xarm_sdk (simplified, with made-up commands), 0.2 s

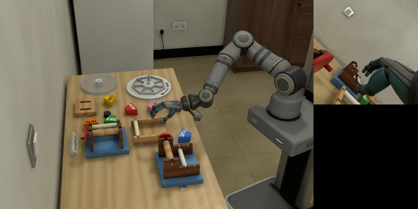R 592 -177 916, 63 -22 -74, 70 -24 67, 34, tips 13 16 104, 20 63 105, 5 62 106. Base. Camera 1210 994 1887, -38 -73 -56, -89 46 0
arm.set_servo_cartesian([592.5, -177.3, 916.4, 137.9, 0.0, 70.9])
arm.set_gripper_position(357)
arm.move_thumb(12.7, 16.2, 104.4)
arm.move_index(20.1, 62.8, 105.3)
arm.move_middle(4.9, 62.4, 105.6)
base.move(0.0, 0.0, 0.0)

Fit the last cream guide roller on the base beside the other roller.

arm.set_servo_cartesian([607.8, -237.4, 877.8, 137.9, 0.1, 70.5])
arm.move_thumb(12.8, 15.9, 104.4)
arm.move_index(20.0, 62.8, 105.3)
arm.move_middle(4.9, 62.5, 105.6)
base.move(-0.2, 0.2, 0.0)
